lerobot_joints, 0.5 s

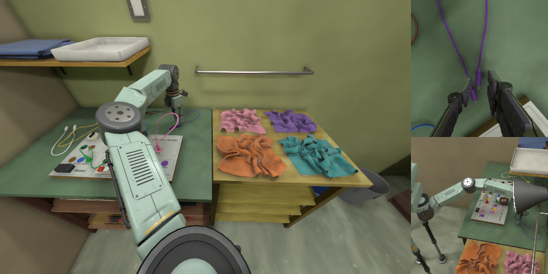R joints -30 107 102 56 69 89 32, 885 25 58, 0 -1 -100, -83 -56 1, 26. Torso joints 557. Base. Camera 237 -15 511, 72 -13 -69, -18 -98 0
{"j1.pos": -30.1, "j2.pos": 107.0, "j3.pos": 102.4, "j4.pos": 56.2, "j5.pos": 68.5, "j6.pos": 89.2, "j7.pos": 32.0, "grip.pos": 22, "t1.pos": 557.1, "forward.pos": 0.0, "left.pos": 0.0, "turn_left.pos": 0.0}

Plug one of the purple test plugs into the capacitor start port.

{"j1.pos": -28.6, "j2.pos": 106.5, "j3.pos": 102.5, "j4.pos": 54.5, "j5.pos": 68.9, "j6.pos": 89.7, "j7.pos": 34.4, "grip.pos": 22, "t1.pos": 557.1, "forward.pos": 0.1, "left.pos": 0.2, "turn_left.pos": 0.0}
